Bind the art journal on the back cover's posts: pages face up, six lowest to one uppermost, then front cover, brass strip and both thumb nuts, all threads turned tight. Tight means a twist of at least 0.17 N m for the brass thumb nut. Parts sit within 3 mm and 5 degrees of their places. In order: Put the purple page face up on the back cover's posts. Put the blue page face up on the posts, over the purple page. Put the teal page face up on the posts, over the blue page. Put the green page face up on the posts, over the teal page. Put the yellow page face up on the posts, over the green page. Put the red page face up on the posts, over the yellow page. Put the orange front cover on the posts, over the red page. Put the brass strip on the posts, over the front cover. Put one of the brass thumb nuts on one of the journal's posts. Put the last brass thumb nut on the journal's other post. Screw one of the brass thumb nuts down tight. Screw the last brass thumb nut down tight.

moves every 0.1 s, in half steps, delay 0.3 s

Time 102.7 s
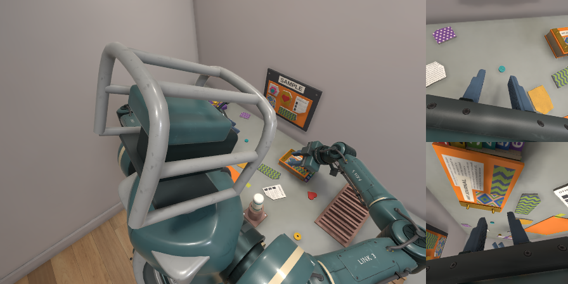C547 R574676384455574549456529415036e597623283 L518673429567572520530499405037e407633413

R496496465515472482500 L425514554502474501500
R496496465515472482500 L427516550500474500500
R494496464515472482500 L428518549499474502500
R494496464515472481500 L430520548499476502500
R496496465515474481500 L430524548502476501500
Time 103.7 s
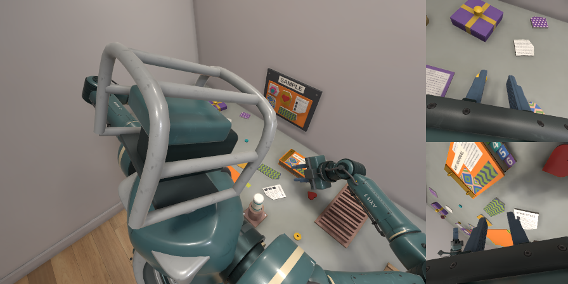C547 R572674365457576548517560422036e600623264 L477682457549573548571500429036e395598404

R496496465515472482500
R496498465515472481500
R496498465515474481500
R494500464515474482500
R494502464515472482500
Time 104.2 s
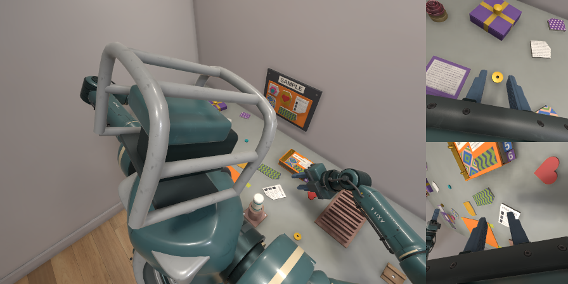C547 R570672355457577548547564439036e599623254 L472683460545573551575500434036e395598403

R496504465515472482500
R497504463515472482500
R497504463515472482500
R496506465515474481500
R496508465515474481500
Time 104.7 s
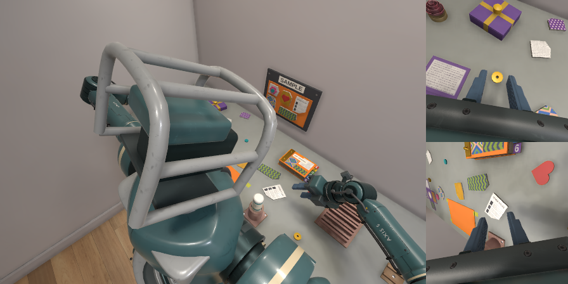C547 R569673345459577549571561464036e597623244 L472684460545573551575500434036e395598403

R495510463515472482500
R497512463515472482500
R497512463515472482500
R497510463515472482500
R494510464515474481500
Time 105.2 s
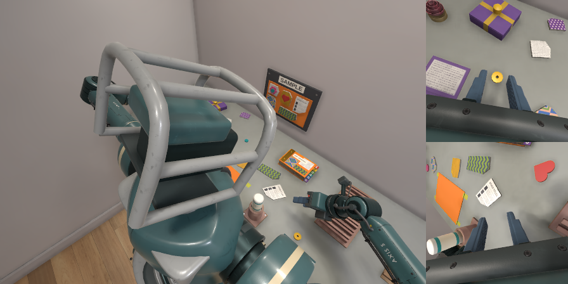C547 R568675335460577549587550493036e594623233 L472684460545573551575500434036e395598403

R494512464515474481500
R497512463515472482500
R497512463515472482500
R496510465515472481500
R494512464515472481500
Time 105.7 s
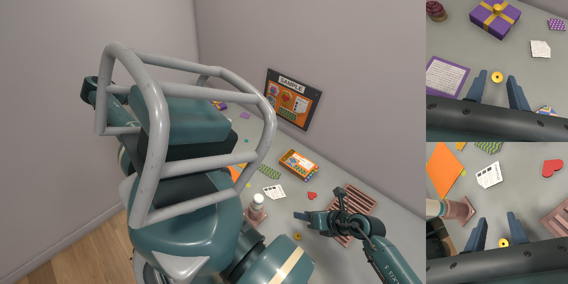C547 R567678325461577550592532522036e589623223 L472683460545573551575500434036e395598403

R497512463515472482500
R497512463515472482500
R495510467515476482500
R496506479508484488500
R501502494502494496500
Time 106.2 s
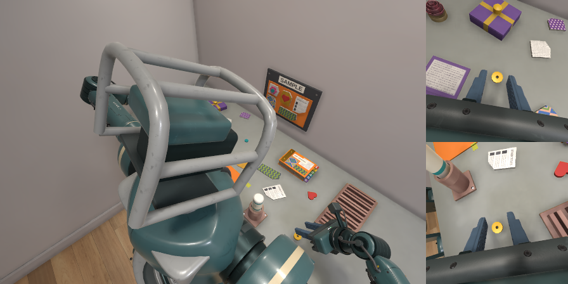C547 R566681315461577551586511550036e583620214 L472683460545573551575500434036e395598403

hold
hold
R495512506499490502500
R490524513500480500500
R491528516500480500500
